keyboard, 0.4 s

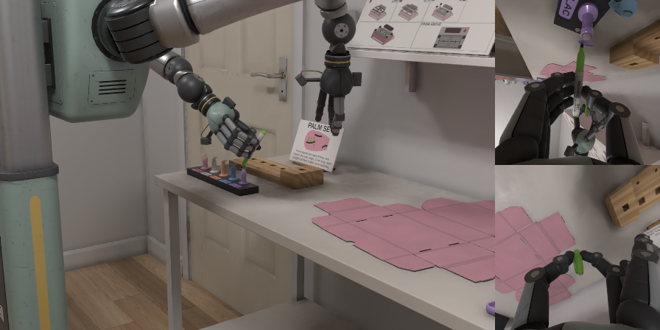R 206 266 1507, 0 99 10, -8 -10 99, 5, tips 0 -12 144, 23 89 140, 0 10 145, -23 78 145. L 9 325 1582, 68 57 -46, 56 0 83, 6, tips 0 13 144, 23 -11 146, 0 -11 146, -23 -11 146. Base. Camera 448, 0 23 97, 100 1 0

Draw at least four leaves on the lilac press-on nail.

R> x5 L> a1 r3 x6
